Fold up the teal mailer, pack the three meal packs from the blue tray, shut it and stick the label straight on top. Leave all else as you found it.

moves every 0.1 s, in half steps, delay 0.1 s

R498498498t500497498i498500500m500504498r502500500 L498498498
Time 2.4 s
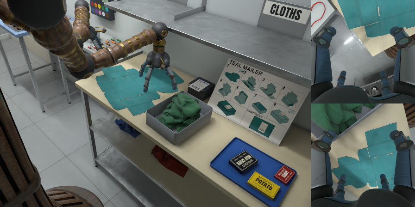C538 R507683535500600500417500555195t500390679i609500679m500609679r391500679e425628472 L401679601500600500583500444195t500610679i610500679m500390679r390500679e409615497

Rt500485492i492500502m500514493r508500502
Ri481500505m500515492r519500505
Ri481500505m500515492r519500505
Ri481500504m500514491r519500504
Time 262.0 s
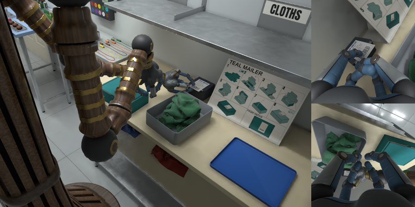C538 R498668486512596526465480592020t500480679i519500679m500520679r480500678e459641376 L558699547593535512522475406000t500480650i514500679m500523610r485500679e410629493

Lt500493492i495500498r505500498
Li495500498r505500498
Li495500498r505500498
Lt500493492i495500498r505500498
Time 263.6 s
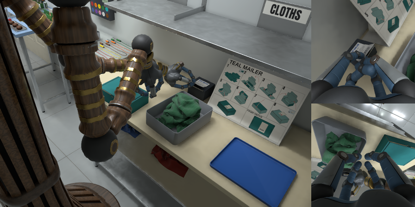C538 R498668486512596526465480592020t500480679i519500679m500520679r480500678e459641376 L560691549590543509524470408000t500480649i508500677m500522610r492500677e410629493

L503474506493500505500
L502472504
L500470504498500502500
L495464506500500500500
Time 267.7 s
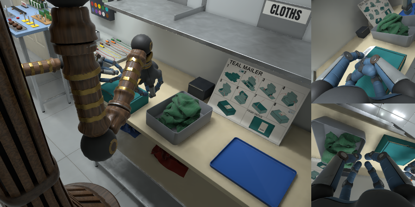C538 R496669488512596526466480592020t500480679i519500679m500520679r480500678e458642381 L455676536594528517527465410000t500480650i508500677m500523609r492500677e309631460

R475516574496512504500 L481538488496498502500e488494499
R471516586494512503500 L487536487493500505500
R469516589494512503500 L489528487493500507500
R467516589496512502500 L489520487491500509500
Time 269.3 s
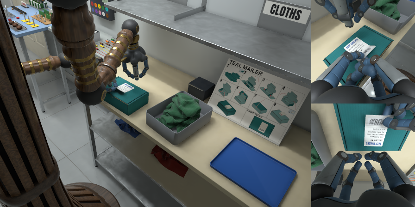C538 R479680541509599511493490599020t500480679i519500679m500520679r480500678e442635437 L448693531582557504541447426000t500480650i508500677m500523609r492500677e314633460

hold
R502500496 L500500496
L503500494
R502500496
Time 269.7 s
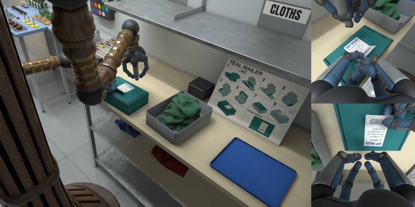C538 R479680541509599511493490599020t500480679i519500679m500520679r480500678e442636437 L448693531582557504541447426000t500480649i508499677m500523609r492499677e314633460

R502498496
hold
hold
Ri503500500
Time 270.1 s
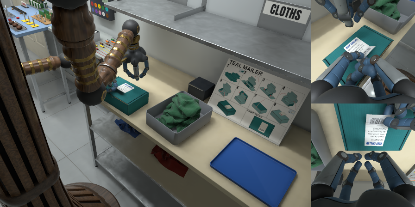C538 R479680541509599511493490599020t500480679i519500679m500520679r480500678e442636437 L448693531582557504541447426000t500480649i508499677m500523609r492499677e314633460

hold
Ri504500500
Ri505500501
Ri506500501
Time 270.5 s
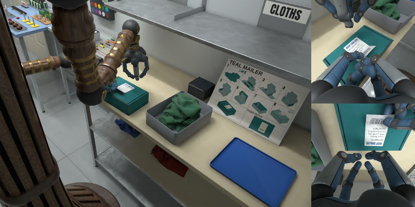C538 R479680541509599511493490599020t500480679i524500679m500520679r480500678e442636437 L448693531582557504541447426000t500480650i508499677m500523609r492499677e314633460

Ri506500502
Ri506500502
Ri506500502
Ri506500501
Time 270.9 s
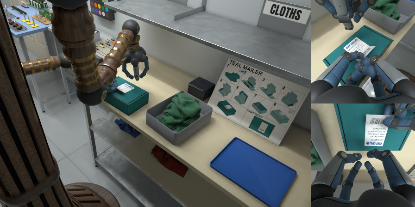C538 R479680541509599511493490599020t500480679i531500681m500520679r480500678e442636437 L448693531582557504541447426000t500480649i508499677m500523609r492499677e314633460

Ri505500501
Ri505500501
Ri506500501
R502500498i506500501
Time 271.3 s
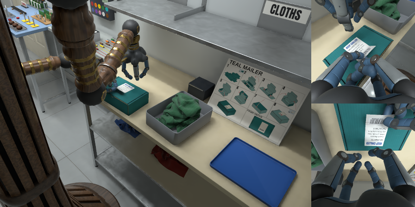C538 R480680541509599511493490599020t500480679i538500682m500520679r480500678e442636437 L448693531582557504541447426000t500480650i508499677m500523609r492499677e314633460

R512506499496500500500i506500501 L503500494500498500500
R524512500494500497500i506500501 L505500492498496500500
R542520504492500497500i506500500 L503500492498496500500
R552528507488502495500i506500500
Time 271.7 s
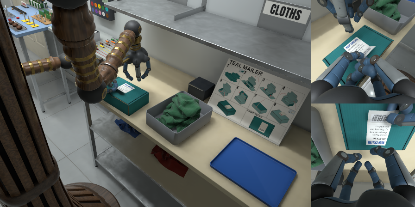C538 R486684542511599505493496600020t500480679i545500683m500520679r480500678e443634441 L449693530582557506543446427000t500480649i508499677m500523609r492499677e314633459

R546530505490502495500i506500500
R532530501494500497500i507500501
R514528497i507500501
R500524496500500498500i507500500
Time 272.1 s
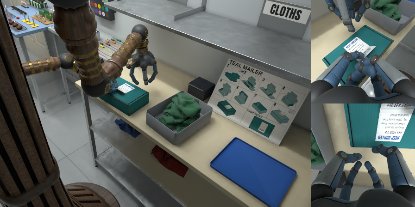C538 R492691542512599501493500600020t500480679i553500684m500520679r480500678e445632446 L449693530582557506543446427000t500480650i508499677m500523609r492499677e314633459

R499526494500500498500i506500500
R498528496i506500500
R502522496i508500501
Ri508500501
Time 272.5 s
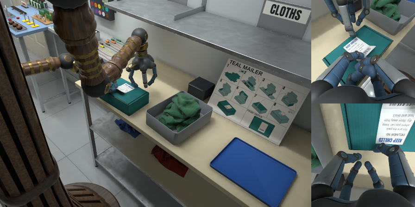C538 R491693542511599501493500600020t500480679i553499682m500520679r480500678e445632446 L449693530582557506543446427000t500480649i508499677m500523609r492499677e314633459

Ri508501501
Ri508502501
hold
R501510494i508503501
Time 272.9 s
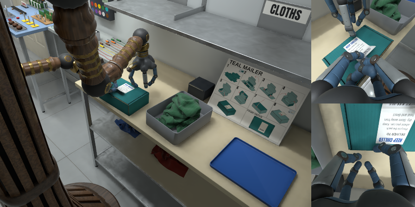C538 R492694542510599501493500600020t500480679i555499680m500520679r480500678e446632446 L449693530582557506543446427000t500480650i508499677m500523609r492499677e314633459

R501494494i508504501 L502498498
R499476494i508504501
R486476483i508502501
R475492469i508498500
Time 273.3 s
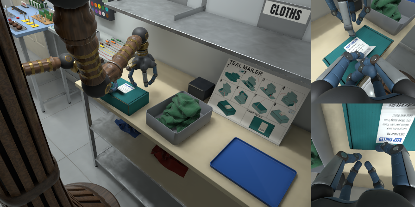C538 R490691540512599501493500600020t500480679i564503682m500520679r480500678e445633444 L449693530582557505543446427000t500480649i508499677m500523609r492499677e314633459

R482516474i508497500 L500498496
R493530487i508497500 L500498498
R500524496i508499500
R504518496i508500500
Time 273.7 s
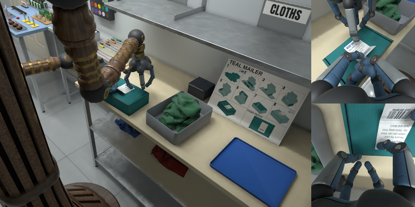C538 R488693538511599501493500600020t500480679i567500680m500520679r480500678e445634440 L449693530582557506543446427000t500480649i508499677m500523609r492499677e314633460

hold
L502500500
Ri508501500 L502498500
R500510496
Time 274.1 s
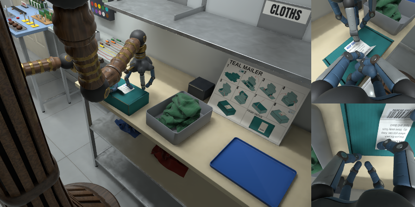C538 R488694538510600501493500600020t500480679i568500679m500520679r480500678e445634441 L449693531582557505543446427000t500480650i508500677m500523608r492500677e314633460

R500492496 Lm500502501r505500497
R499474494i508502500 Lt500493492r507500496
R487476485i508501500 L502498498m500502500
R478492474i508500499 Li495500497r507501496
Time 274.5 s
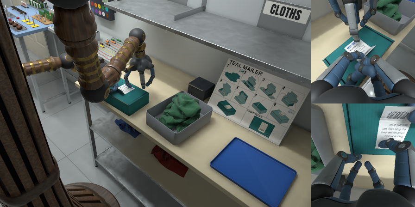C538 R487691537512599501493500600020t500480679i577501679m500520679r480500678e445635439 L450693531582557505543446427000t500479649i508500677m500523609r492500677e314633460

R484514476i508499499
R495526489i507499499
R500528498i505499500e494500501
R502522498i503500500 L502498500
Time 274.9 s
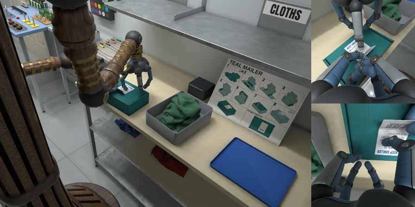C538 R485694535512599501493500600020t500480679i583499677m500520679r480500678e444636436 L450693531582557506543446427000t500480650i508499677m500523608r492499677e315633460

R502524496i502501501
R503526494i500503501
Ri498505502
Ri497505502
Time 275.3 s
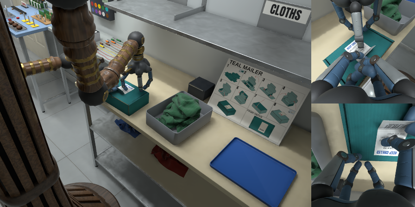C538 R485695535508600501493500600020t500480679i581499676m500520679r480500678e444636437 L450693531582557506543446427000t500479649i508499677m500522608r492500677e315634460

Ri497505502
Ri497505502
Li503500500m500502500r497500500
Ri497505502
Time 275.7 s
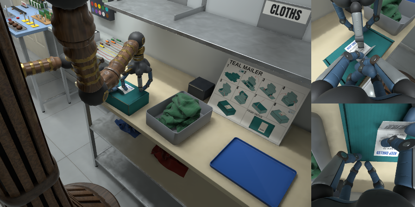C538 R485695535507600500492500600020t500480679i581499675m500520679r480500678e444636437 L450693531582557506543446427000t500479649i509499677m500523608r491500677e315634460

Li503500501r497500501
Li503500501r497500501
Li503500501
Li503500500r498500500
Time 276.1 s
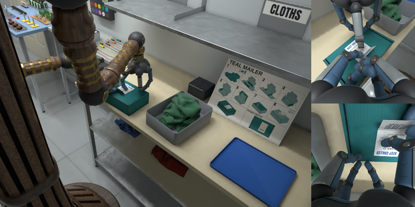C538 R484695535507600500492500600020t500480679i581499675m500520679r480500678e444636437 L449693531582557506543446427000t500479648i513499678m500522608r488500678e315634460

Li503500500
Li503500501r501501500
Li503500500r502501499
Li503500500r504501499
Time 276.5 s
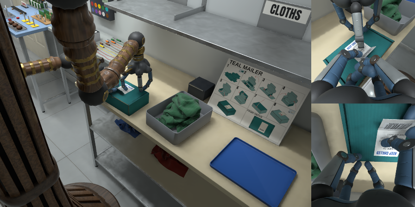C538 R484695535507600500492500600020t500480679i581499675m500520679r480500678e444636437 L450693531582557506543446427000t500479649i516499678m500522608r489500677e315634460

Li503500500
Li503500500
Li503500500
Li503500500
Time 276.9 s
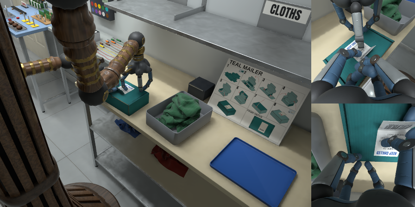C538 R485695535507600500492500600020t500480679i581499675m500520679r480500678e444636437 L450693531582557506543446427000t500479648i519499678m500522608r490500677e315634460

L496500498r500501500
L494498495i501500499r499500500
L492498495r499500500
L492498495m500502500r500500499
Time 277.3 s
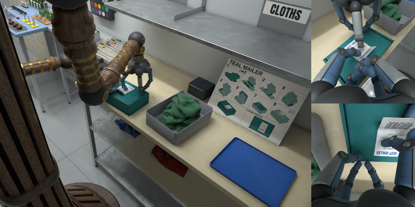C538 R485695535507600500492500600020t500480679i581499675m500520679r480500678e444636437 L448693530582557506543446427000t500479649i520499677m500522608r487500679e314633460

L490498497
L490496497r504500497
Ri497505502 L492496497r507500496
hold
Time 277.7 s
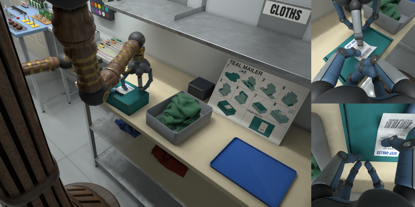C538 R485695535507600500492500600020t500480679i581499675m500520679r480500678e444636437 L447693530582557506543446427000t500479649i521499677m500523607r488500678e313633459

Li501500501r504500499
Lr499500501
Li501501501r498500502
Ri497505502 Li501501501r497500502
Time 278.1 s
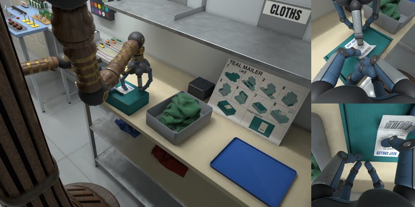C538 R484695535507600500492500600020t500480679i581500675m500520679r480500678e444636437 L447693530582557506543446427000t500479648i522500678m500522607r490500677e313633459

L502500498
L502500498
hold
hold
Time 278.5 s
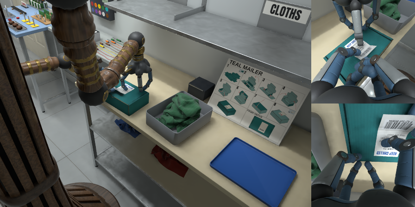C538 R484695535507600500492500600020t500480679i581500675m500520679r480500678e444636437 L447693530582557506543446427000t500479649i523500679m500523607r489500678e313633459

L496498498
L492498495
L488498495
L484498494
L482496494
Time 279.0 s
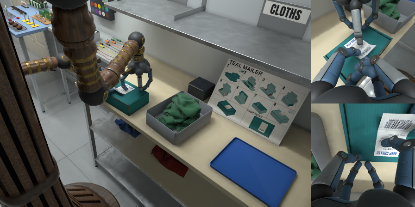C538 R484695535507600500492500600020t500480679i581500675m500520679r480500678e444636437 L445693530582557506543446427000t500479648i523500679m500522607r488500678e311632458

L481494492
L477492492
R504512496 L471488491
R504488496 L459482488
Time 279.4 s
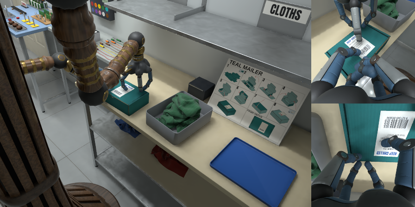C538 R484695535507600500492500600020t500480679i581500675m500520679r480500678e444636437 L440691528582557506543446427000t500479649i523500679m500523607r488500678e306629456

R501466492501500488500 L445478485e452468481
R482468474i499500501 L434472479e442458478
R466490458i503497501 L424468476502500500500e438452474
R473516465i504496500 L426468477
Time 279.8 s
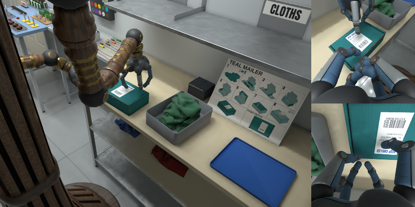C538 R483690532512599501492500600020t500480679i578504677m500520679r480500678e444638431 L427686526582558506543446427000t500479648i523500679m500522607r488500678e294620450

R491532485i504497500 L434472479
R502526498i504499500 L453482487
Ri502499501 L473490491
Ri500500501 L488496495
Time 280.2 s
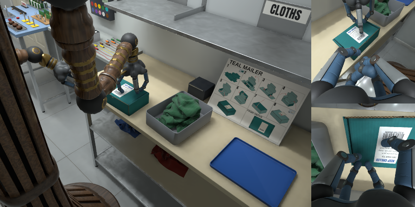C538 R480694529512599501492500600020t500480679i581499676m500520679r480500678e444638429 L414681522582558506543447427000t500479649i523500679m500522607r488500678e286613446

R502508498i499502501
Ri498503502
R502504496i497505502
R502488496i497505502
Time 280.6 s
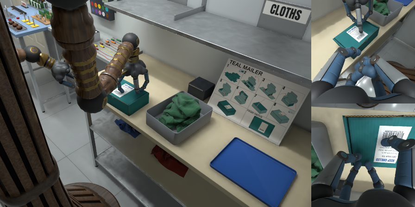C538 R480694529511599501492500600020t500480679i582499677m500520679r480500678e444638429 L413680522582557506543447427000t500479648i523500679m500522607r488500678e286612445

R499472494i498505501
R486474483i503500500 L500498498
R477492470i506497500
R482516476
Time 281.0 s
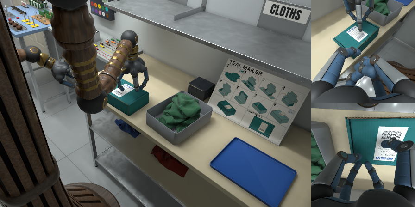C538 R478690527513599501492500600020t500480679i581503678m500520679r480500678e445639426 L413680522582558506543447427000t500479648i523500679m500522607r488500678e286612445

R493532489i504498500
R500526498i504499500
R502512498i503500500
Ri502500501
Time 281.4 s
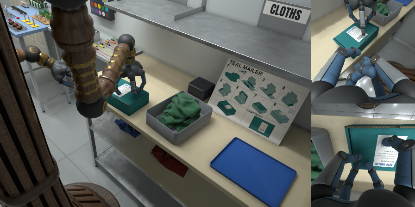C538 R477694525511599501492500600020t500480679i585500677m500520679r480500678e445640424 L413680522582557506543447427000t500479648i523500679m500522607r488500678e286612446

hold
Ri501501501
R502506496i501502501
R502494496
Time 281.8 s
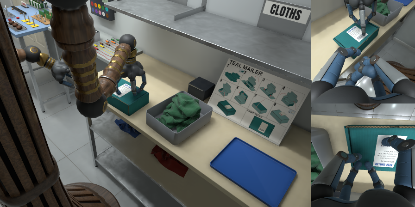C538 R477694525510599501492500600020t500480679i584500678m500520679r480500678e445640425 L413680522582557506543447427000t500479648i523500679m500522607r488500678e286612446

R502480496i500502501
R502464498i502501501
R504452498i503499500
R510446497i504499500
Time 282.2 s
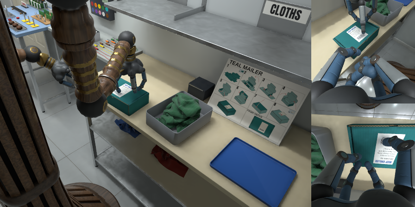C538 R477688525512599501492500600020t500480679i587501679m500520679r480500678e445640425 L413680522582558506543447427000t500479649i523500679m500523606r488500678e286612445

R517446496i504499500
R516458498
R514472497i503499500
R508486497
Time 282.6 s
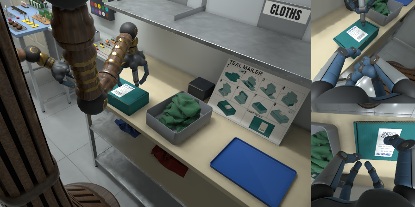C538 R480679525513599501492500600020t500480679i590500679m500520679r480500678e445639428 L413680522582557506543447427000t500479648i523500679m500522607r488500678e286612445

R502494498
Ri501500500
hold
hold
Lm500501501
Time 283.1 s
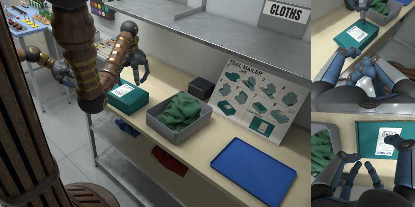C538 R481678525513599501492500600020t500480679i592500679m500520679r480500678e445639429 L413680522582557506543447427000t500479648i523500679m500522607r488500678e286612445

hold
L498498496
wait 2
L500500498
hold
R503492492t500482500i446500500m500518500r482500500 L500498498t500531526i498500500m500476559r491500500
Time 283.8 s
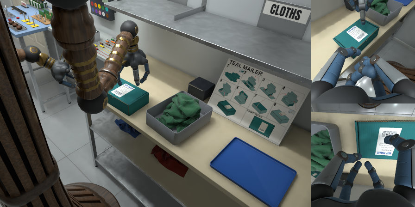C538 R481678525513599501492500600020t500480679i592500679m500520679r480500678e445639429 L413680522582557506543447427000t500479648i523500679m500522606r488500678e286612445

R510480483t500477500i451500500m500523500r476500500 L496496498t500543529i504500500m500458569r485500500
R517466468502500498500t500479500i464500498m500522500r478500500 L494494499t500545523i510500500m500454559r481500501
R523456448504500496500 L492494499t500531508i515500500m500446536r480500501
R525458430509500493500 L490492499t500525504i518500501m500463512r481500501
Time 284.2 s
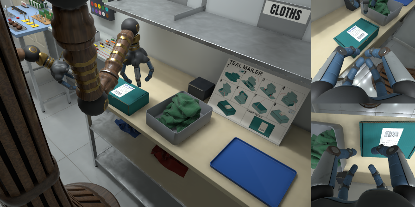C538 R485670517515599504492498600069t500456679i545500679m500544679r456500678e446640424 L411680522582558506543447427041t500534680i533500679m500473676r467500679e285611445

R523468414513500487500 L488490501t500516500i514500500m500476505r485500500
R521476406518500484500 L488490501t500507498i509500500m500488502
R521480406520500482500 L486492501t500502499
R521484408520500482500e530498358 L488492503
